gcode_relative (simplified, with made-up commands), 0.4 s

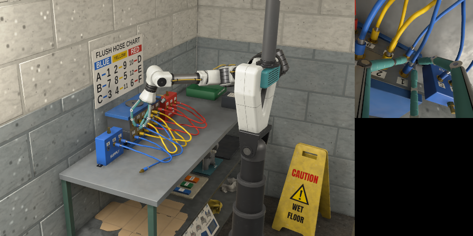R 685 -108 125, 26 18 -95, -15 98 14, 27, tips 0 -24 198, 15 9 198, -14 9 197. Base. Camera -618 1538 1027, 50 -78 -38, -84 -54 1

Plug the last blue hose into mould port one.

G91 G1 X-8.9 Y-1.2 Z19.9 A0.0 B0.1 C0.5 S63.2
M100 (thumb) 0.0 -1.4 0.2
M100 (index) 0.1 0.5 -0.2
M100 (middle) -6.4 2.4 1.2
